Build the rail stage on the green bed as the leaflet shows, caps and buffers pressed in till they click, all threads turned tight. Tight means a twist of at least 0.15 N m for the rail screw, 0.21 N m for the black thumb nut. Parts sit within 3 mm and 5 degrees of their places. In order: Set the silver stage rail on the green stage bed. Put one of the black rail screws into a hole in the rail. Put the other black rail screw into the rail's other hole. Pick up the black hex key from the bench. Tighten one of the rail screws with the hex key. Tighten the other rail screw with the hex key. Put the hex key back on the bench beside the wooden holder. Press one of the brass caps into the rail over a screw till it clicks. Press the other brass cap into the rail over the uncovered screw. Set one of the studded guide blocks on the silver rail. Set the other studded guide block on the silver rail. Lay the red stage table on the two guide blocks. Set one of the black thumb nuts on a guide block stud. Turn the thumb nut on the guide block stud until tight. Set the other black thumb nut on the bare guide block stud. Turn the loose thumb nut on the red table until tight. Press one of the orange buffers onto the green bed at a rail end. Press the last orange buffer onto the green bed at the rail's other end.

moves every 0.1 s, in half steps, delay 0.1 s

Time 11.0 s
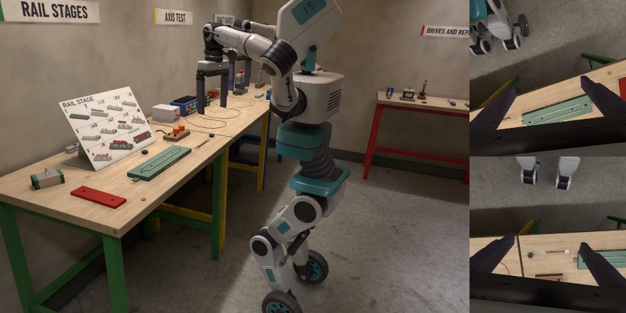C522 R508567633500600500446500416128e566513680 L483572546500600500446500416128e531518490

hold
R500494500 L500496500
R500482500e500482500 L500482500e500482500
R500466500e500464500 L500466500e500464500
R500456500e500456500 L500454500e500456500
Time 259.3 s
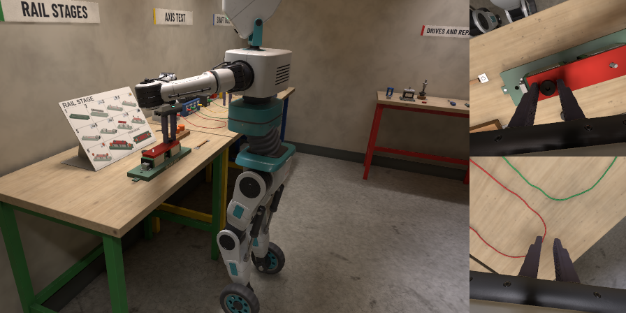C522 R494615743500600500598500522022e569542741 L433623594500600500456500410037e432555519

L500500500500398500500
L500500500500398500500
L500500500500396500500
L500500500500396500500
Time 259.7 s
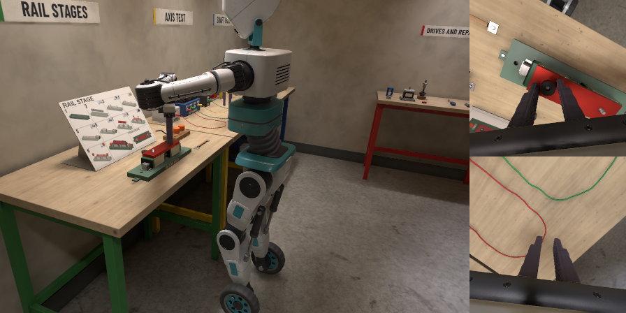C522 R494615743500600500598500522022e569542741 L433623594500600500532500405037e432555519

L500500500500398500500e500500500
L500500500500422500500
L500500500500462500500
hold
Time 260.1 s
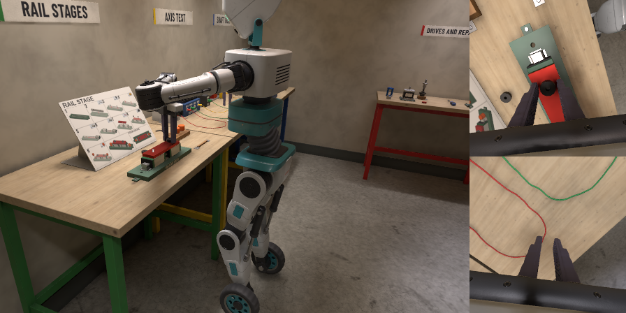C522 R494615743500600500598500522022e569542741 L433622594500600500583500444037e432556519

hold
L500500500500502500463
hold
L500500500500500500500
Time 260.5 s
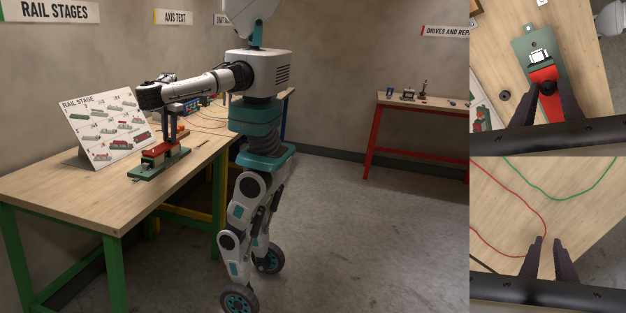C522 R494615743500600500598500522022e569542741 L433623594500600500583500444037e432556519

hold
hold
hold
L500500500500524500500
L500500500500564500500
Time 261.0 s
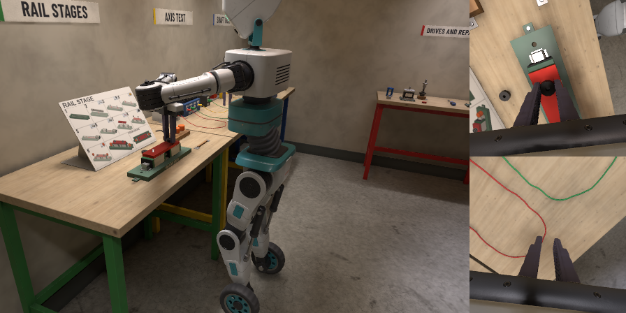C522 R494615743500600500598500522022e569542741 L433623594500600500582500442027e432556519

L500500500500592500500
L500500500500602500500
L500500500500604500500e498490501
L500500500500602500500
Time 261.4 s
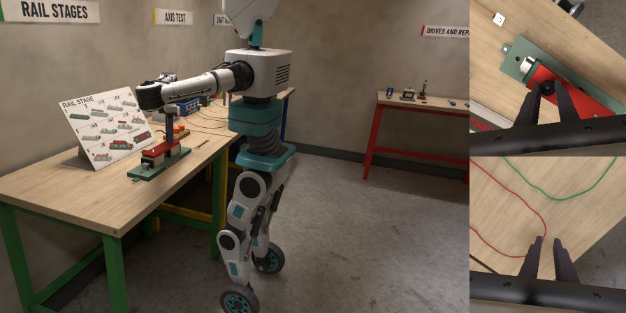C522 R494615743500600500598500522022e569542741 L433623594500600500526500403027e432556519

L500500500500602500500
L500500500500604500500
L500500500500604500500
L500500500500602500500
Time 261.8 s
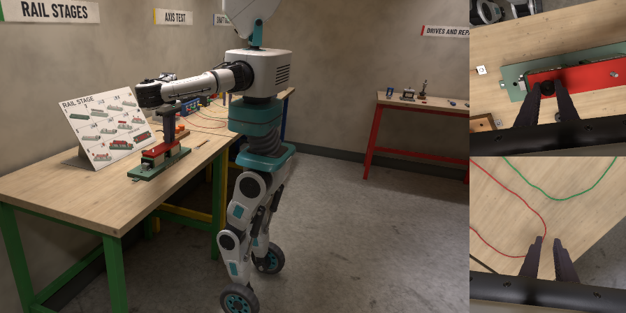C522 R494615743500600500598500522022e569542741 L433623594500600500459500409027e432555519

L500500500500602500500e499490498
L500500500500602500500
L500500500500602500500
L500500500500604500500
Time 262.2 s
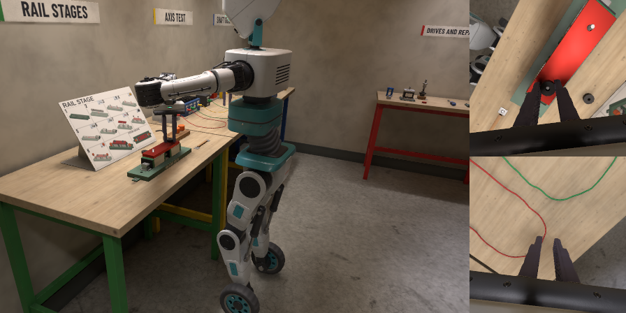C522 R494615743500600500598500522022e569542741 L433623594500600500404500473027e432553519

L500500500500604500500
L500500500500602500500
L500500500500602500500e498488501
L500500500500602500500
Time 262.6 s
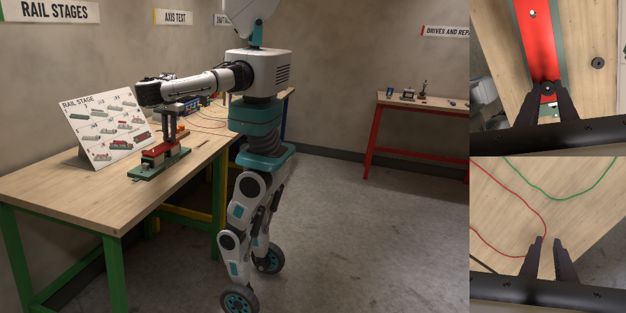C522 R494615743500600500598500522022e569542741 L433623594500600500413500549027e432553518

L500500500500602500500
L500500500500604500500
L500500500500604500500
L500500500500602500500
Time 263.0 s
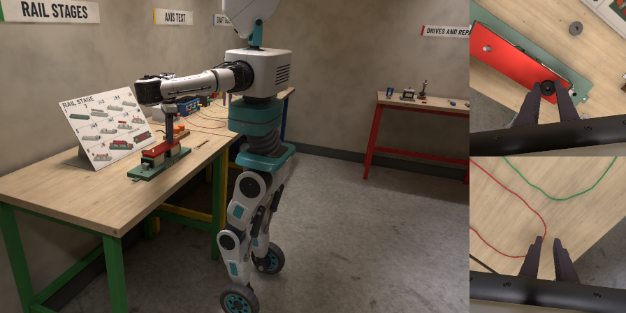C522 R494615743500600500598500522022e569542741 L433623594500600500474500596027e432552518

L500500500500602500500
L500500500500602500500e498492505
L500500500500602500500
L500500500500604500500
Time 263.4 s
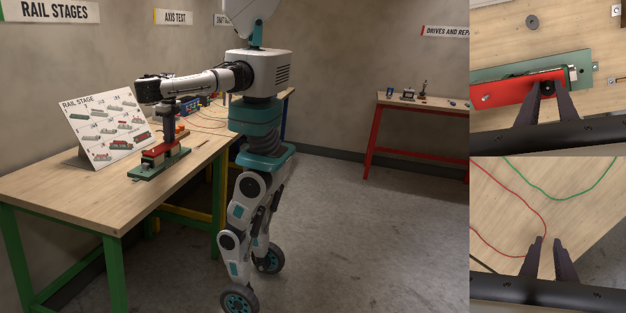C522 R494615743500600500598500522022e569542741 L433623594500600500549500587027e432551519

L500500500500604500500
L500500500500602500500
L500500500500578500500
L500500500500538500500
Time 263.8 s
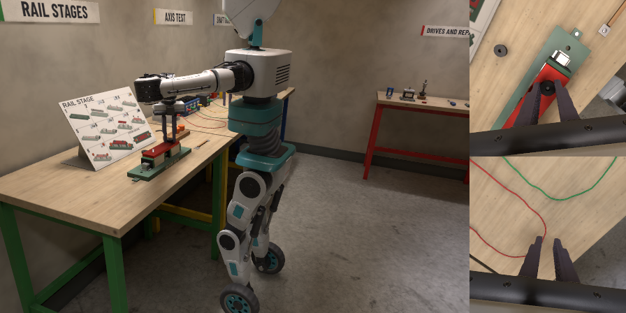C522 R494615743500600500598500522022e569542741 L433623594500600500596500529027e432551519

Le499494503
hold
hold
hold
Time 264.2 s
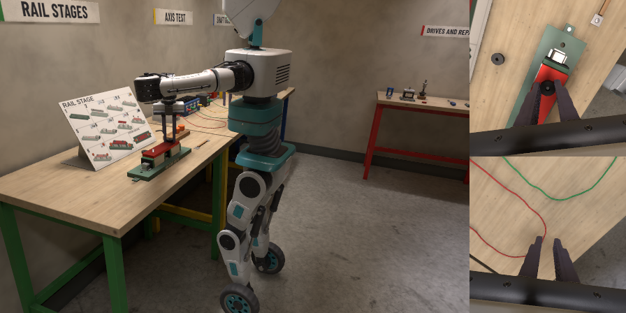C522 R494615743500600500598500522022e569542741 L433623594500600500598500520027e432550519

L500500500500500500510
hold
hold
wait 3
L500500500500476500500
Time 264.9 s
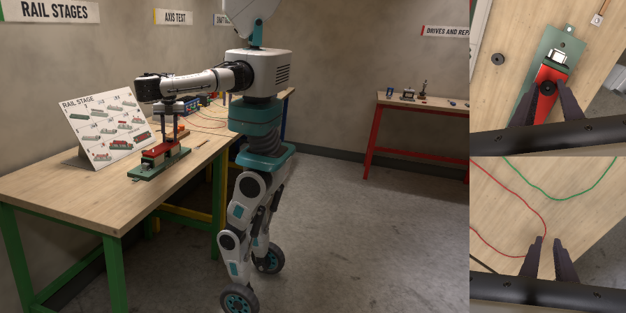C522 R494615743500600500598500522022e569542741 L433623594500600500598500520037e432550519

L500500500500434500500
L500500500500406500500
L500500500500400500500
L500500500500398500500e500498500
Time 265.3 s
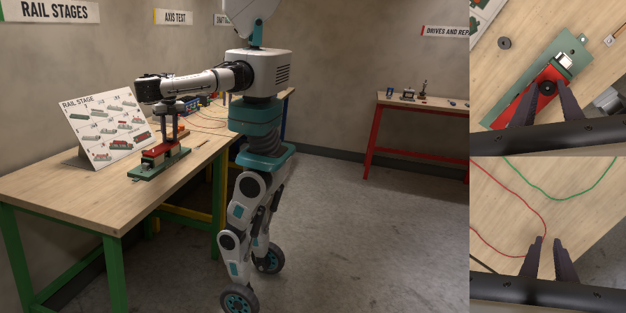C522 R494615743500600500598500522022e569542741 L433623594500600500581500559037e432551519

L500500500500398500500
L500500500500398500500
L500500500498396501500
L500500500498396501500
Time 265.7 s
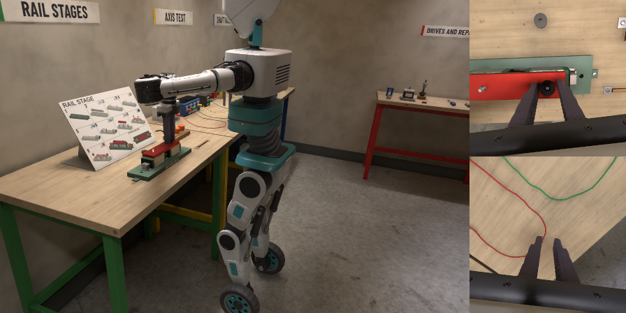C522 R494615743500600500598500522022e569542741 L433623594500600501516499599037e432551518

L500500500500398500500
L500500500500398500500e500498496
L500500500500398500500
L500500500500398500500
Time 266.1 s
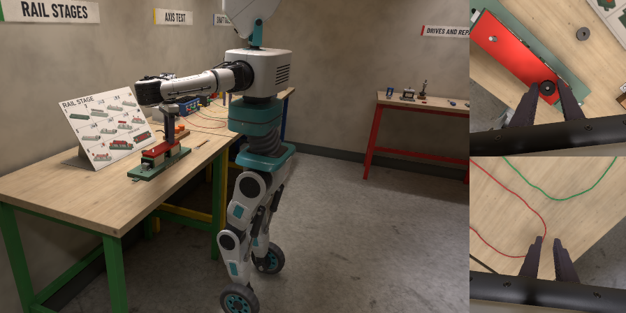C522 R494615743500600500598500522022e569542741 L433623594500600500442500581037e432552519

L500500500500398500500
L500500500500396500500
L500500500500396500500
L500500500500398500500e500500500
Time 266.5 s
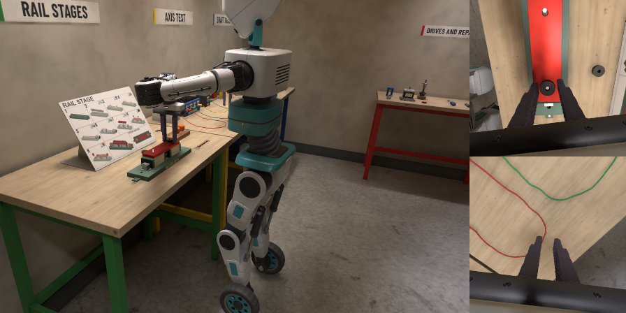C522 R494615743500600500598500522022e569542741 L433623594500600500403500526037e432554519

L500500500500398500500
L500500500500398500500
L500500500500398500500
L500500500500398500500e500502500
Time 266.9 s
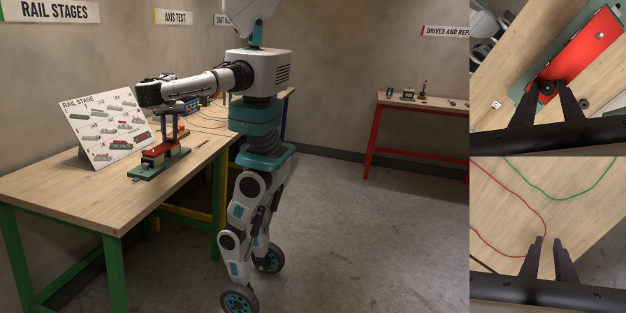C522 R494615743500600500598500522022e569542741 L433623594500600500419500442037e432554519

L500500500500398500500
L500500500500396500500
L500500500500396500500
L500500500500422500500e499498503
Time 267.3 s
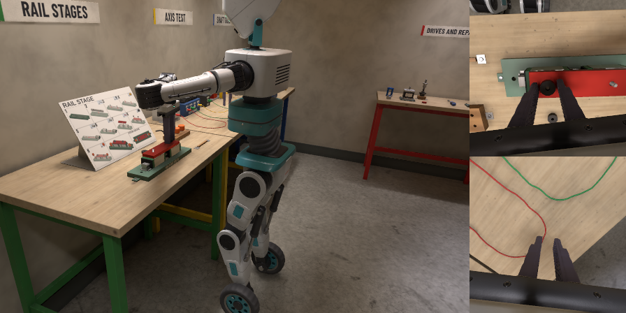C522 R494615743500600500598500522022e569542741 L433623594500600500484500401037e432555519

L500500500500464500500
L500500500500490500500
hold
L500500500500500500463
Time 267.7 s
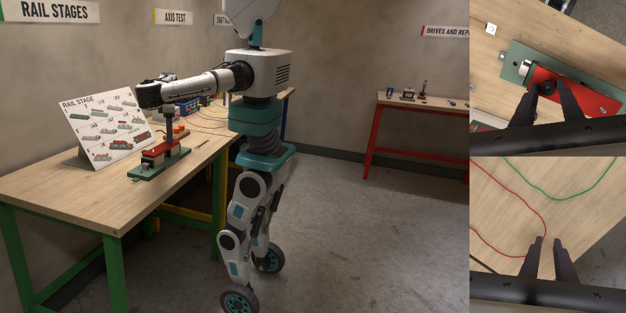C522 R494615743500600500598500522022e569542741 L433623594500600500520500402037e432555519

hold
hold
hold
hold
hold
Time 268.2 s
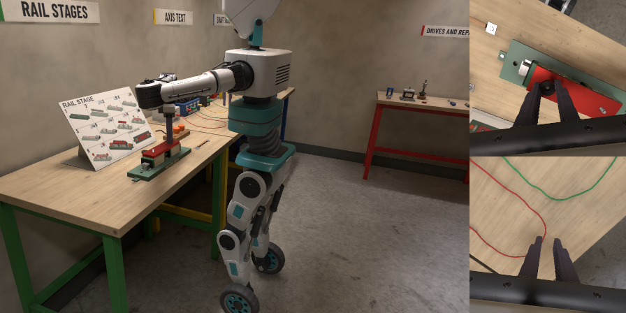C522 R494615743500600500598500522022e569542741 L433623594500600500520500402027e432555519

L500500500502526499500
L500500500502568499500
L500500500500596500500
L500500500500604500500
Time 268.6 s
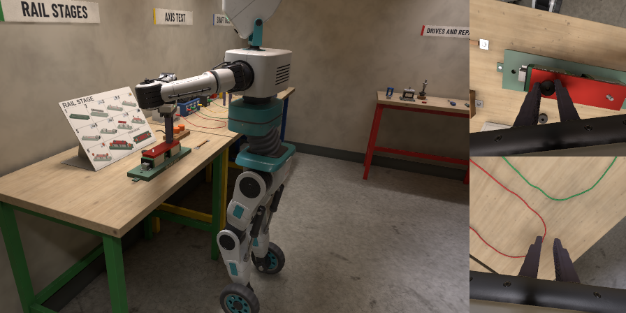C522 R494615743500600500598500522022e569542741 L433623594500600500487500401027e432555519

L500500500500604500500
L500500500500604500500e498488501
L500500500500606500500
L500500500500606500500
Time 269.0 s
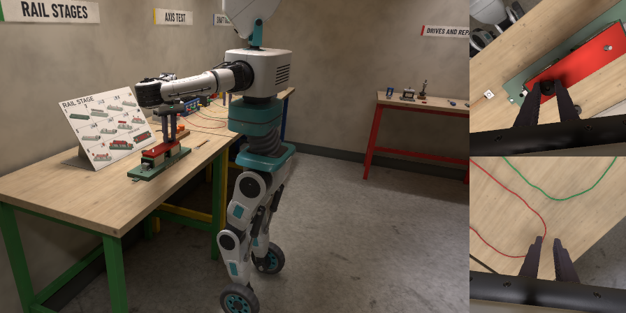C522 R494615743500600500598500522022e569542741 L433623594500600500420500441027e432554519

L500500500500606500500
L500500500500606500500
L500500500500604500500
L500500500500604500500
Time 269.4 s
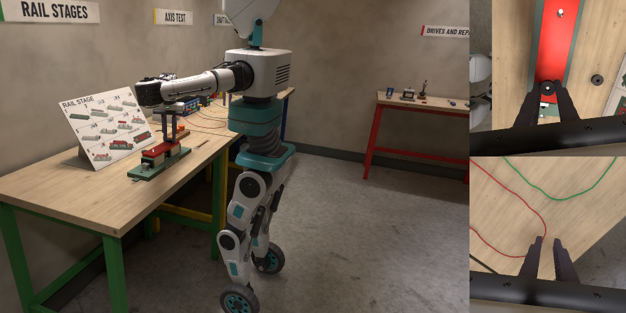C522 R494615743500600500598500522022e569542741 L433623594500600500401500517027e432553519

L500500500500606500500e498488501
L500500500500606500500
L500500500500606500500
L500500500500606500500
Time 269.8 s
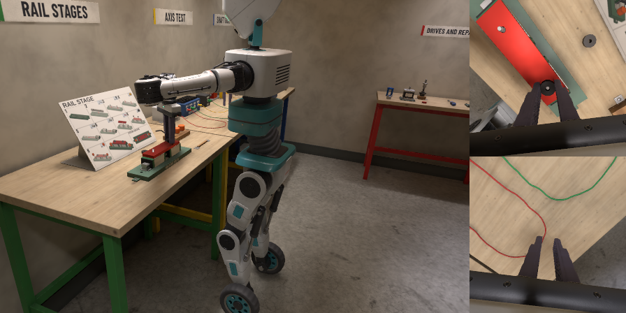C522 R494615743500600500598500522022e569542741 L433623594500600500436500577027e432552519

L500500500500604500500
L500500500500604500500
L500500500500582500500
L500500500500540500500
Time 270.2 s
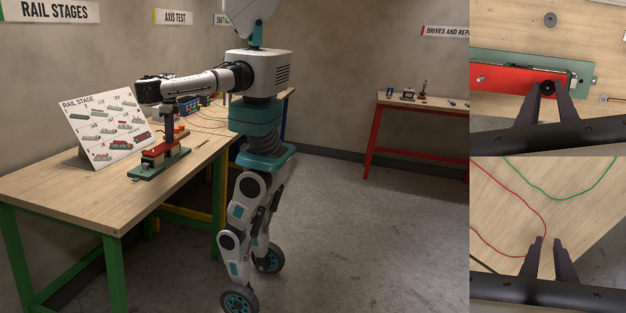C522 R494615743500600500598500522022e569542741 L433623594500600500518500598027e432552518

hold
hold
L500500500500514500500
L500500500500524500500
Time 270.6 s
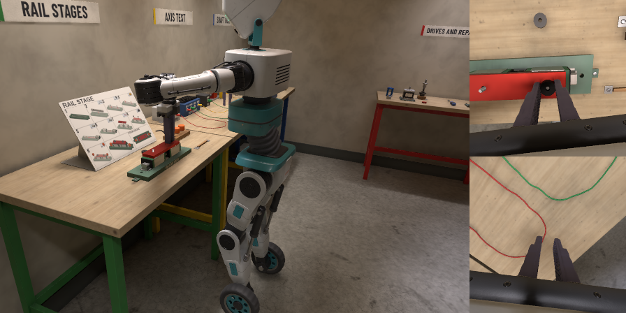C522 R494615743500600500598500522022e569542741 L433623594500600500528500596027e432552519

L500500500500518500500
hold
hold
L500500500500504500513
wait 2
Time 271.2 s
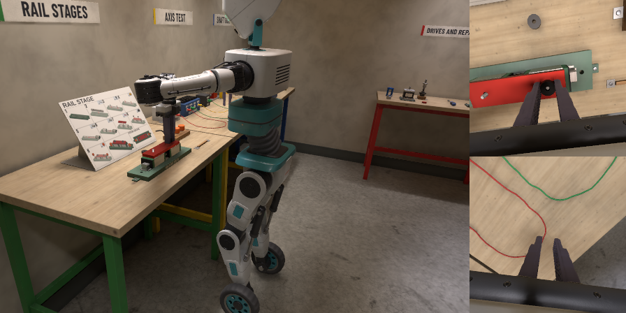C522 R494615743500600500598500522022e569542741 L433623594500600500537500593027e432552519

hold
hold
hold
L500496500
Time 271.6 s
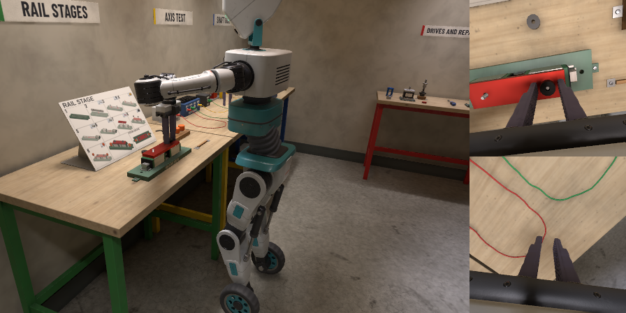C522 R494615743500600500598500522022e569542741 L433623594500600500538500592040e432552519

L498474501e498484501
L491458504500496500504e496476502
L467478510500478500500
L442512516500456500500
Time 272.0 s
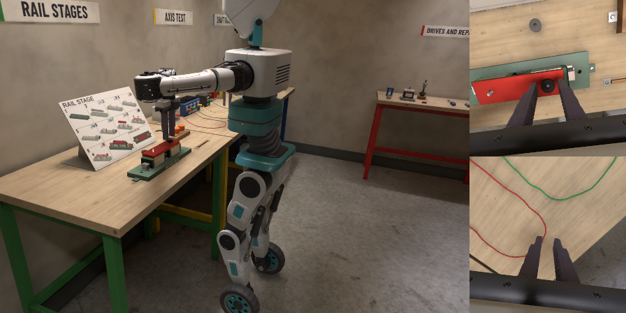C522 R494615743500600500598500522022e569542741 L431617594500600500535500594040e432549519

L423532524500436500500
L413538526500422500500
L415540525500416500500
L422540522501420502500
